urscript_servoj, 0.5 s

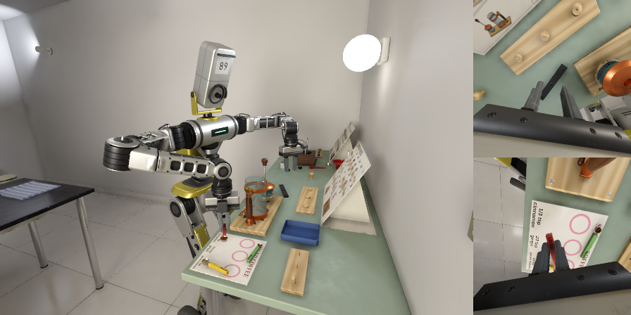R joints 99 68 -116 126 -97 74 -71, 340 -267 882, 0 1 -100, 78 63 1, 11. L joints 87 69 -89 128 -92 90 -155, 341 259 942, 0 1 -100, -55 -83 0, 35. Torso joints 405. Base. Camera 819 -798 1314, -59 76 -26, 80 60 -5
servoj([1.7350, 1.1937, -2.0208, 2.2003, -1.6981, 1.2893, -1.2394]) # right
rq_move(229) # right
servoj([1.5219, 1.2082, -1.5482, 2.2293, -1.5999, 1.5682, -2.7055]) # left
rq_move(174) # left
set_torso([0.405])
set_base([0.000, 0.000, 0.0000])

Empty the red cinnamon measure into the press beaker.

servoj([1.8922, 1.0322, -1.8342, 2.2439, -1.4326, 1.4772, -0.8011]) # right
rq_move(236) # right
servoj([1.5177, 1.2083, -1.5512, 2.2302, -1.6056, 1.5635, -2.7047]) # left
set_torso([0.407])
set_base([0.000, 0.000, 0.0002])
